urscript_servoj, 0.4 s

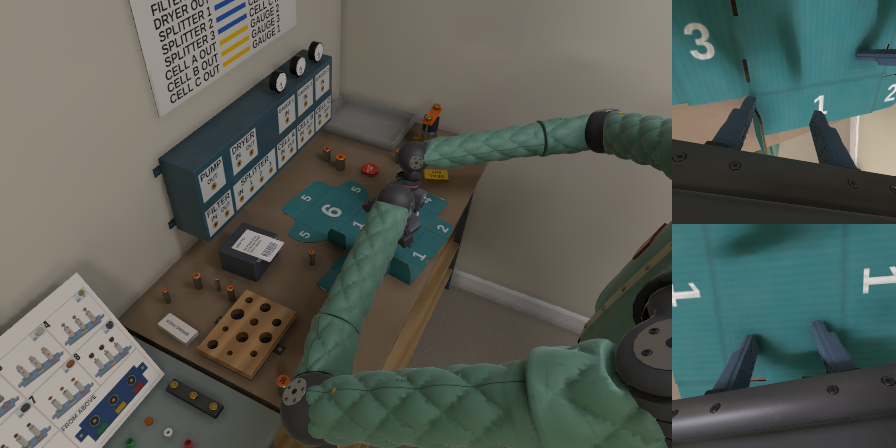R joints 40 54 -60 100 77 -73 -61, 700 -306 17, -4 31 -95, 99 14 0, 60. L joints 50 16 -75 102 55 -84 60, 627 -177 66, 1 -25 -97, -31 -92 24, 60. Torso joints 781. Camera 232 676 1034, 41 -60 -69, -81 -58 1
servoj([0.7066, 0.9480, -1.0490, 1.7514, 1.3454, -1.2721, -1.0605]) # right
rq_move(115) # right
servoj([0.8804, 0.2808, -1.3149, 1.7758, 0.9677, -1.4655, 1.0401]) # left
rq_move(115) # left
set_torso([0.781])

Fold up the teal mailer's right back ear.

servoj([0.7382, 0.9777, -1.0187, 1.8015, 1.3772, -1.3206, -1.0111]) # right
rq_move(208) # right
servoj([0.9489, 0.2818, -1.3770, 1.7320, 1.0190, -1.3771, 0.5681]) # left
